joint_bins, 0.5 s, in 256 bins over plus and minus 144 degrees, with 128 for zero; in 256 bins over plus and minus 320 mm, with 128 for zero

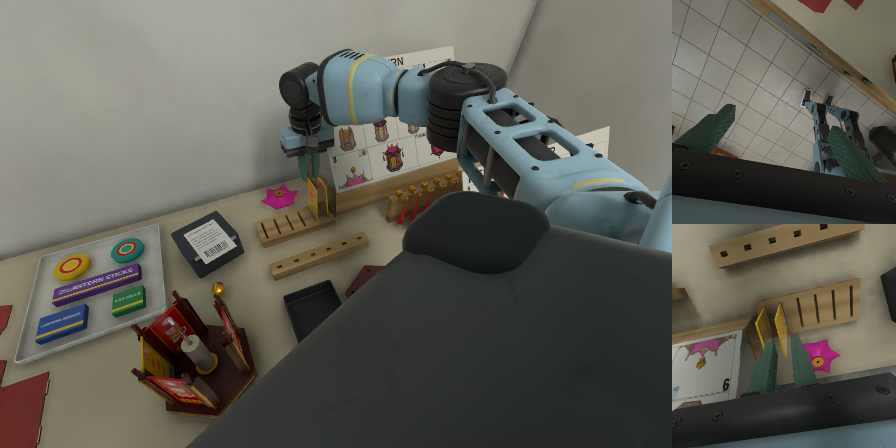R joints 105 46 -98 58 94 -81 -148, 593 -435 943, 0 1 -100, 34 94 0, 18. L joints 130 90 -82 132 -69 112 -134, 279 403 1147, 1 0 -100, 0 -100 0, 110. Torso joints 473. Base. Head -45 46. Camera 125 -57 1394, 49 -49 -72, -71 -71 0

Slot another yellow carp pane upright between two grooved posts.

127 128 129 127 129 129 127 41 128 128 128 128 128 128 128 255 128 128 128 128 128 128
